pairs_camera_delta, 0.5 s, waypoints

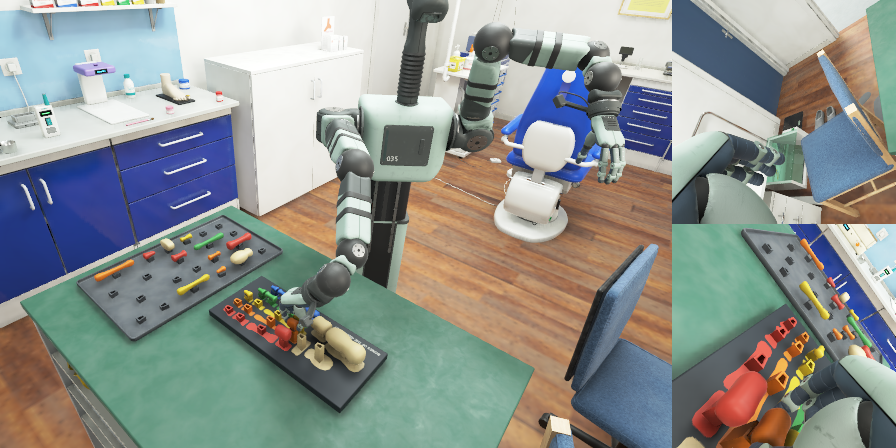R -100 233 966, -5 84 53, -81 -35 47, 13, tips 13 22 104, 13 58 105, 5 37 52, -9 36 47. L 577 -125 932, -5 84 54, -5 -54 84, 81, tips 13 10 103, 18 -89 104, 3 -89 105, -11 -90 102. Base. Camera 796, 5 -84 -54

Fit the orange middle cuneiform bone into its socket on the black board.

R: position x=+0 y=+5 z=+2 rotation rx=+0.3 ry=+0.6 rz=+0.1 grip=-13 thumb thumb_x=+1 thumb_y=+10 thumb_z=-3 index index_x=+1 index_y=-10 index_z=-2 middle middle_x=+0 middle_y=+0 middle_z=+1 ring ring_x=+0 ring_y=+0 ring_z=+0 | L: position x=-1 y=+0 z=+0 rotation rx=-0.1 ry=+0.0 rz=+0.0 | base forward=+0 left=+0 turn_left=+0.0
